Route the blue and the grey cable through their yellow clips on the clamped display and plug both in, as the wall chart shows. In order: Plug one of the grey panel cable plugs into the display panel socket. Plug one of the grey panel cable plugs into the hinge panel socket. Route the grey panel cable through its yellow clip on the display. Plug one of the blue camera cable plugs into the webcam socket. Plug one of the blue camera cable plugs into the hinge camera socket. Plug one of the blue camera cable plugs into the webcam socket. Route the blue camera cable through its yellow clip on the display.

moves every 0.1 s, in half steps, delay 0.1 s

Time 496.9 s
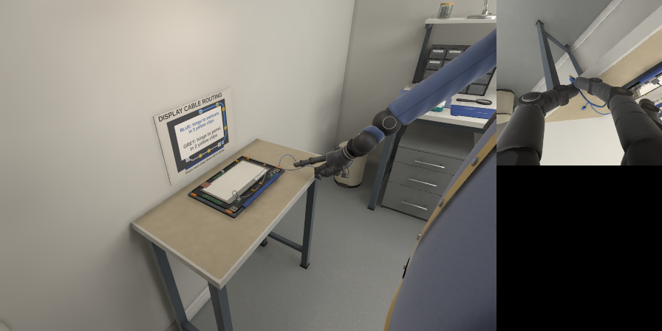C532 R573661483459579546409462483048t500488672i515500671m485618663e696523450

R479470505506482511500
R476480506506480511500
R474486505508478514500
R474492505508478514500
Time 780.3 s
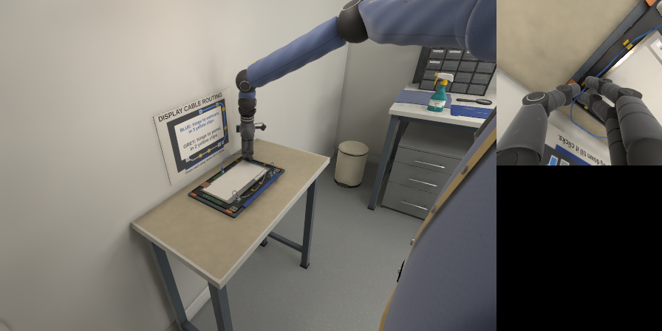C532 R495655521495599509499509400000t500490675i515519678m485506675e585516471

R503502499497508497500
R499502497
R499502497
hold
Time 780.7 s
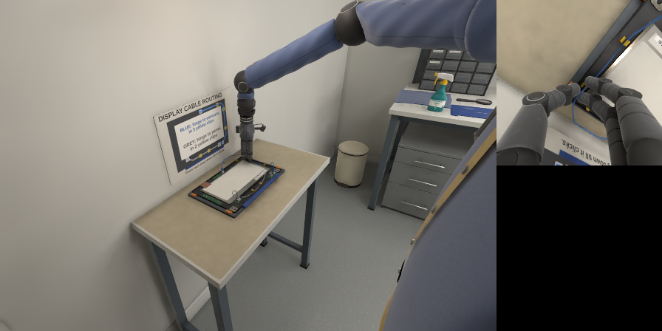C532 R495656521497600508494508400000t500490675i515519678m485506675e583518470

hold
hold
R501496496502500501500
R501498496503500503500
hold
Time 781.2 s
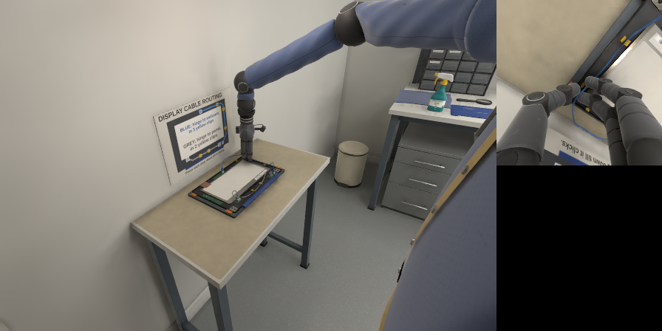C532 R495657521497600508494508401000t500490675i515519678m485506675e583518470

hold
hold
R499496497502500501500
R500498496504500501500
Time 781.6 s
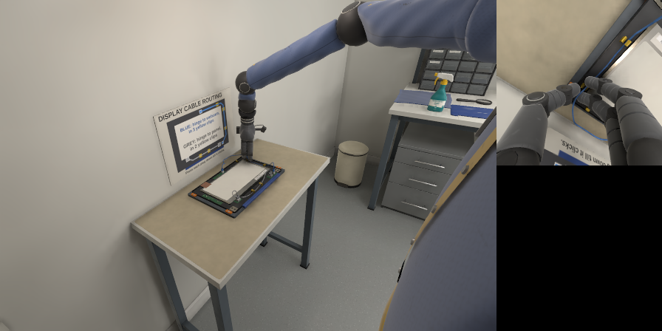C532 R495657521496599509494509401000t500490675i515519678m485506675e585518470

hold
hold
R501496498
hold
hold
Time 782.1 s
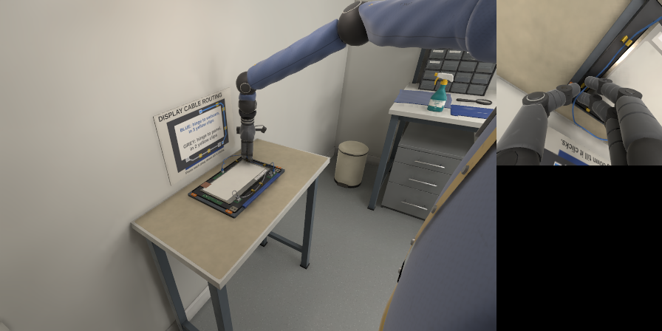C532 R495657521495599511494510401000t500490675i515519678m485506675e585518471

R501498496501500503500e496504500
R501498496503500503500
hold
Ri500500501
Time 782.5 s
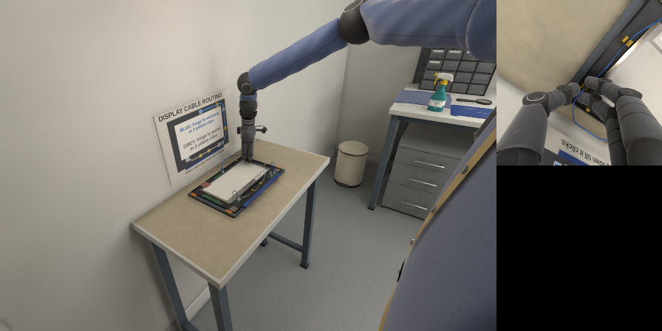C532 R495657521494599512494511401000t500490675i515519678m485506675e586517471

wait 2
R501498496501502503500
R501500496503502503500
Ri500501501
Ri500502501
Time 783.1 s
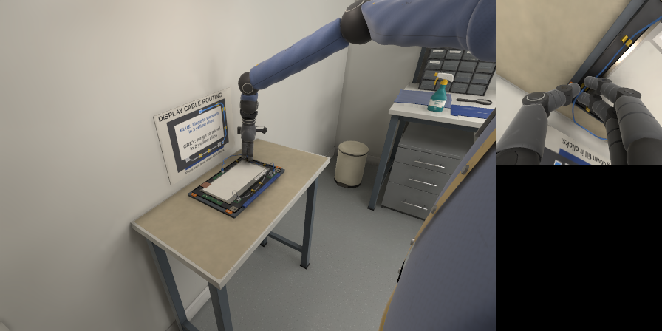C532 R495657521493599512493512401000t500490675i515518678m485506675e588517471

hold
Ri500503501
Ri500504501
Ri500505501
Ri500505502
Ri500505502
Ri500505503
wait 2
Rt500483501
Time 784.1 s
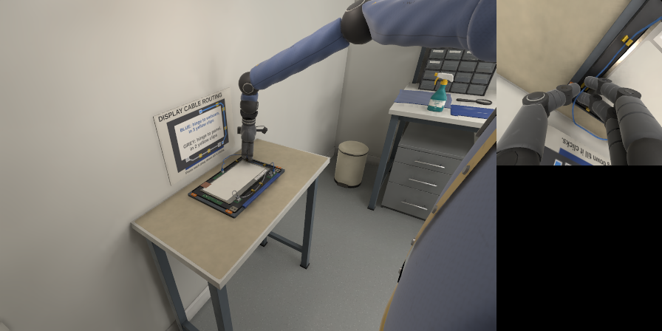C532 R495657521493599513493512401000t500490675i515518678m485506675e588517471

Rt500481502i500506502
Rt500480502
Rt500479501
R500500496t500479500i500507501
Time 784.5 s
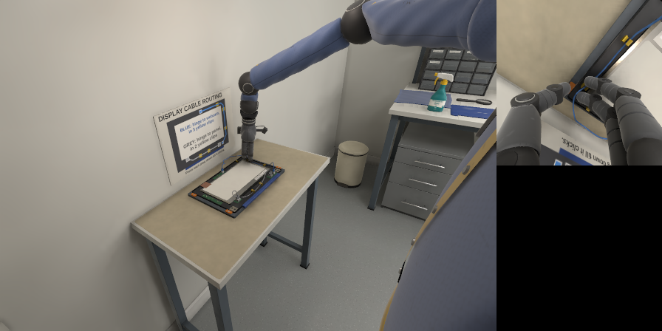C532 R495657521493599513493512401019t500471677i515518678m485506675e588517471

Rt500480499
hold
Ri500505501
Ri500504501
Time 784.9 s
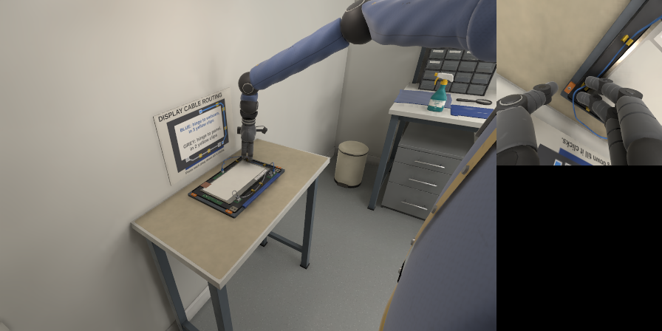C532 R495657521493599513493512401041t500449677i515520678m485506675e588517471

Ri500503502
Ri500501502
Ri500500502
R501500496501500503500i500499502
R506498496506498511500
R508498495513500522500
R513498494517504528500i500501500
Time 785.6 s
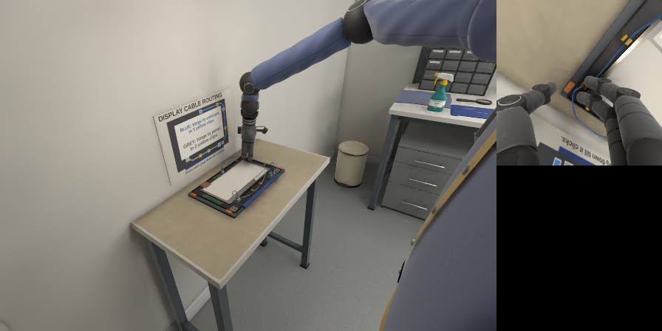C532 R495656521490598514493513401042t500448677i515518679m485506675e591517472

R514498492518508531500i500502499
R512498492517514528500i500504498
R511496494514520525500i500506499
R507496492511528517500i500508500e534516500
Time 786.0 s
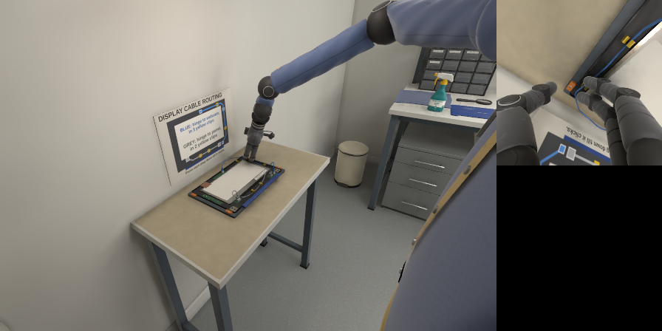C532 R497656520473592527484523404041t500448677i515517677m485506675e610519474

R507496492508532512500i500507502e509514499
R505496493506536507500i500506504
R505498498503538503500i500500503
R503500497500536500500i500496503
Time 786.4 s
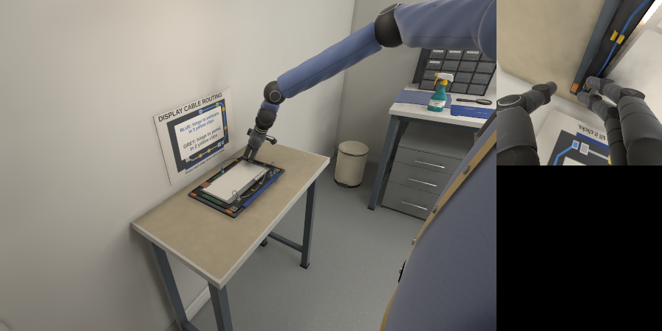C532 R498655520472588539461526412043t500448677i515521677m485506675e614522474

R503500497500532500500i500495502
R503500497501520498500i500495502
Ri500498501
R503500499i500502500
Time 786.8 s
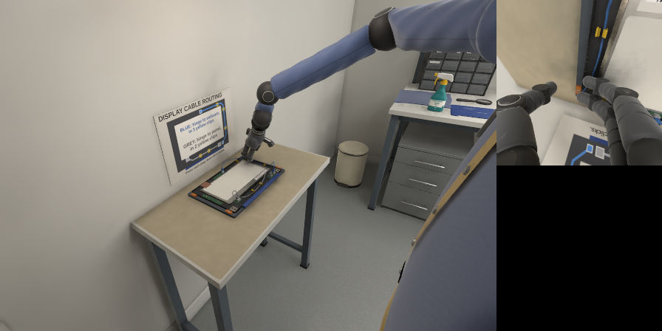C532 R499655520481588543443526422040t500448677i515515679m485506675e610524474

Ri500507498
Ri500510498
Ri500510498
Ri500512500
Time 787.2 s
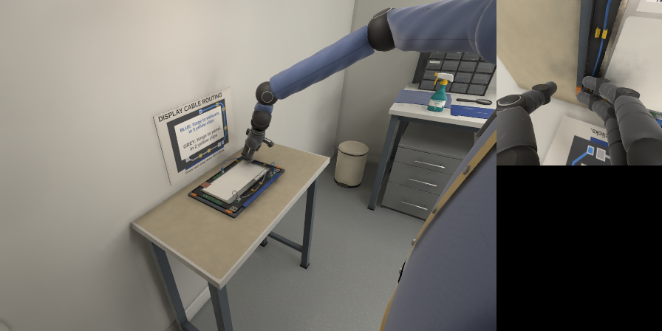C532 R500656520481588544443526422041t500448677i515516677m485506675e609524474

Ri500507502
Ri500501503
Ri500493502
R498498499495500496500i500490502
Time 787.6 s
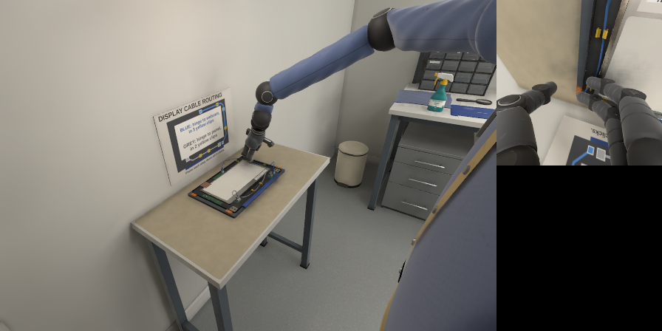C532 R500655520481588544443526422043t500448677i515521676m485506675e609524474

R497500503487500489500i500490501
R493500506479498483500i500494502
R492500505476496480500i500501502e430496492
R493500506474494479500i500509501e418496490
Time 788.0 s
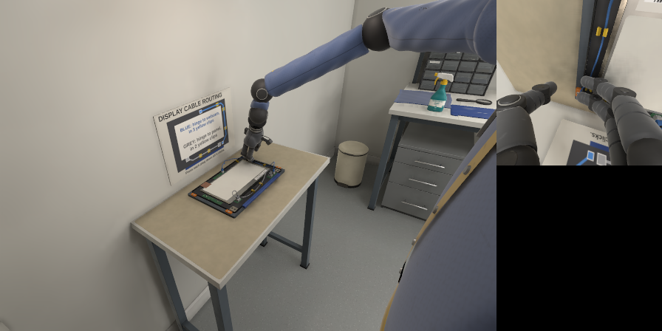C532 R499656521488594533446522419038t500448677i515511679m485506675e600523473

R493500506474494479500i500511499
R492500505472492478500i500510498
R490498505474490477500i500510498
R489498502477490476500i500506499
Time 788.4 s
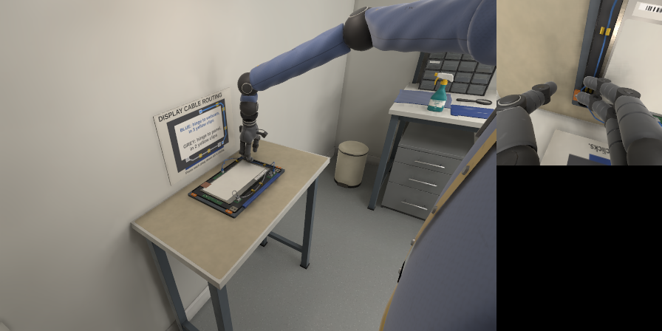C532 R498657522500599516452514414042t500448677i515518677m485506675e588522471

R490496498479488477500i500500501
R493496497486490482500i500497502
R497496497
Ri500497501
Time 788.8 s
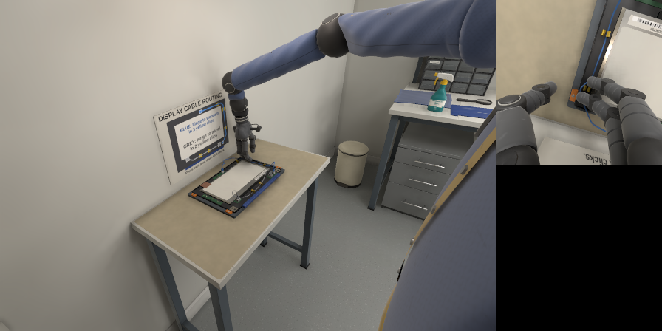C532 R496657522513599501460507409043t500448677i515522677m485506675e567525465

Ri500498500
hold
hold
R500492496
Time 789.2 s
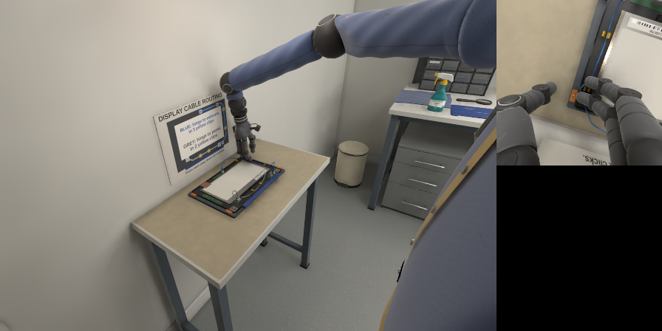C532 R496657522514599502461507408042t500448677i515519678m485506675e565525464

R500484496
R502476494
R502474490499498502500
R499468487505494508500
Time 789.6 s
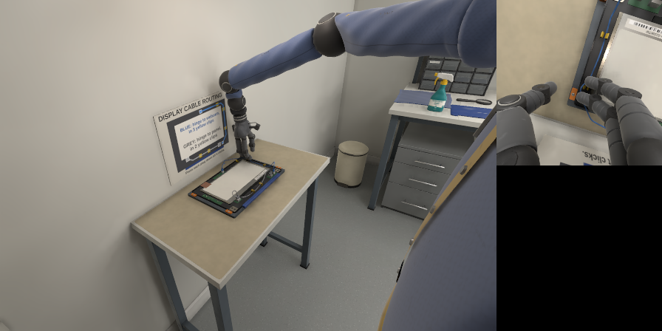C532 R496655522515599502461507408042t500448677i515519678m485506675e566524464

R496464483510490513500
R499472485509492510500
hold
hold
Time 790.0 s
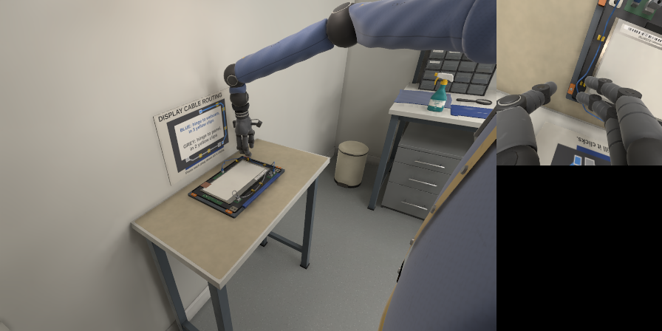C532 R496649520508599507465510407042t500448677i515519678m485506675e577518468

hold
hold
hold
hold
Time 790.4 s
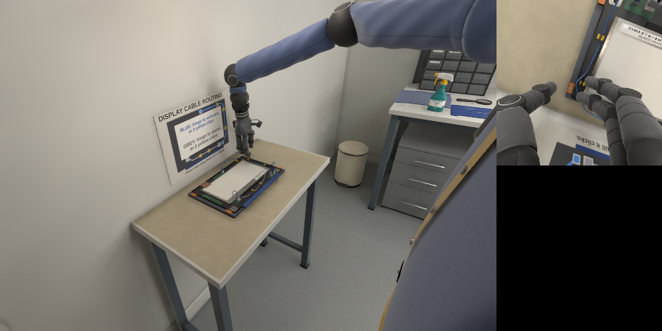C532 R495649519508599507465510407042t500448677i515519678m485506675e577518468

hold
R503496499497488501500
R504498501496474500500
R507498505494468500500
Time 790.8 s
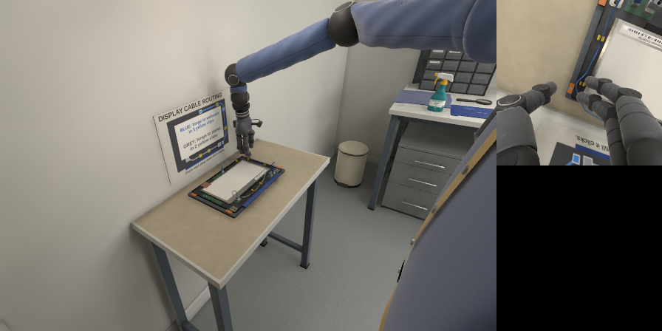C532 R496649520507599507468509406042t500448677i515519678m485506675e578518469

R506498502494468498500
R507498503494468498500
R506498500494468500500e484500496
R507498503494468500500
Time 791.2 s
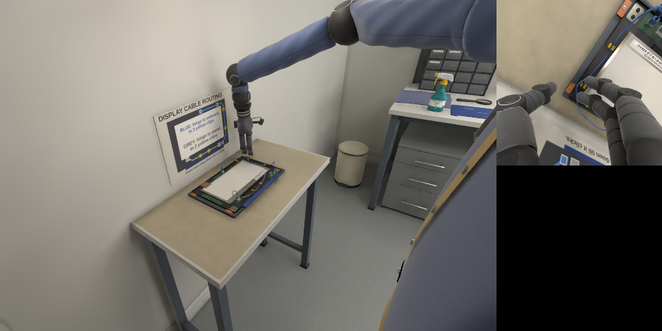C532 R497649521507600504494504400042t500448677i515519678m485506675e577516469

R506498502496470500500
R504498500498482499500
hold
hold
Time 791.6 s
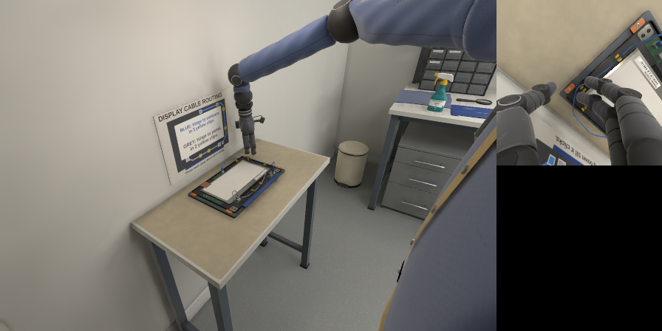C532 R498650522506600502510501401042t500448677i515519678m485506675e577516468

R499496497500500500500t500512500
Rt500522500
R500496496t500521500
Rt500518500
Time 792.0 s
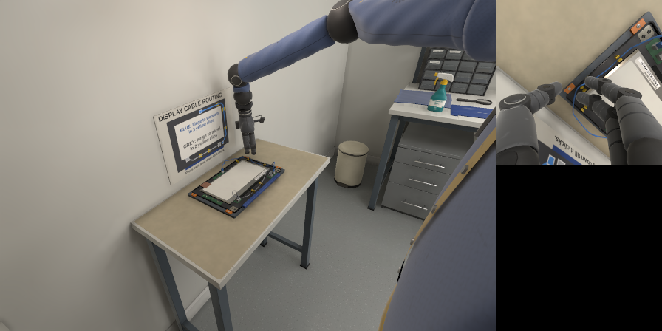C532 R498650522506600502511501401024t500466677i515519678m485506675e576516468

hold
Rt500506500
hold
hold
hold
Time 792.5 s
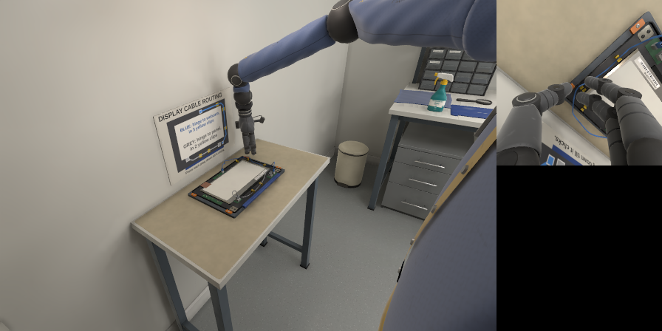C532 R498650522506600502511501401014t500476677i515519678m485506675e576516468

R501500496495508502500
R502502494490518503500
R504504495488524504500
R504506495488524504500
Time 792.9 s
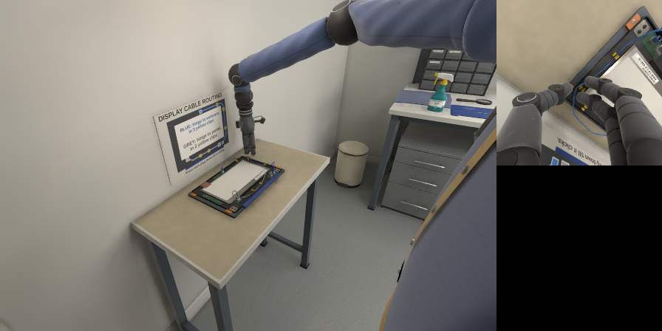C532 R498651521505600497503497400014t500476677i515519678m485506675e576517468

R504506495487524506500
R503504493487522506500
R505504493488522504500
R504504495488522504500
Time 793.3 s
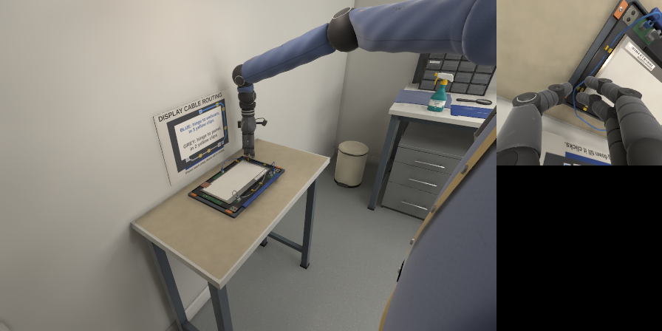C532 R498652520500599487486487402014t500476677i515519678m485506675e577522468

R502504494485524505500
R504504495488522504500
R504502495493514502500
hold
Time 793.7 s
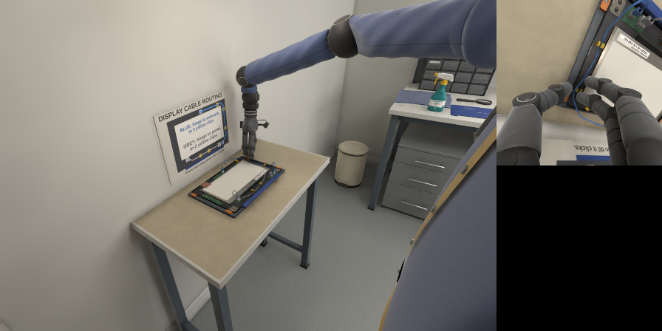C532 R499654520495598479471478407014t500476677i515519678m485506675e578526468

hold
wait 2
R501502496
R501508496
R501510496
